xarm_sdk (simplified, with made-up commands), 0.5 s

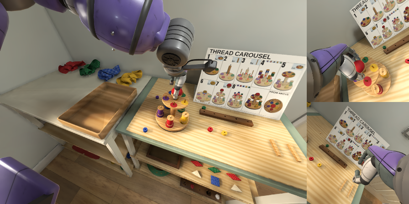R 534 -345 231, 0 0 -100, 99 17 0, 12, tips 17 28 106, 18 66 108, 6 43 74, -10 40 66. L 536 49 180, 0 -1 -100, -100 -1 0, 47, tips 16 -16 125, 24 -78 126, 6 -78 126, -10 -40 66. Base. Head 20 43. Camera 190 28 436, 69 24 -68, 33 -94 0
right.set_servo_cartesian([533.5, -345.0, 231.4, -179.8, 0.1, 99.7])
right.set_gripper_position(109)
right.move_thumb(17.0, 27.5, 106.3)
right.move_index(17.7, 66.3, 107.8)
right.move_middle(5.9, 43.3, 74.1)
right.move_ring(-9.7, 39.9, 65.8)
left.set_servo_cartesian([536.5, 48.8, 180.5, 179.9, -0.3, -89.7])
left.set_gripper_position(417)
left.move_thumb(15.5, -15.6, 124.5)
left.move_index(23.8, -77.7, 125.6)
left.move_middle(6.2, -77.8, 125.6)
left.move_ring(-9.9, -40.5, 66.0)
base.move(0.0, 0.0, 0.0)
head.move(19.6, 43.2)

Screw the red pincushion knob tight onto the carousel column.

right.set_servo_cartesian([533.7, -344.9, 231.4, -179.8, 0.0, 99.8])
right.set_gripper_position(110)
right.move_thumb(16.9, 27.3, 106.3)
right.move_index(16.9, 66.4, 107.7)
right.move_middle(5.9, 43.4, 74.3)
right.move_ring(-9.8, 39.9, 65.9)
left.set_servo_cartesian([536.4, 49.0, 180.3, 179.7, -0.1, -23.4])
left.move_thumb(15.4, -15.7, 124.5)
left.move_index(23.8, -77.8, 125.6)
left.move_middle(6.2, -77.1, 125.6)
left.move_ring(-9.9, -40.5, 65.4)
base.move(0.0, -0.2, 0.0)
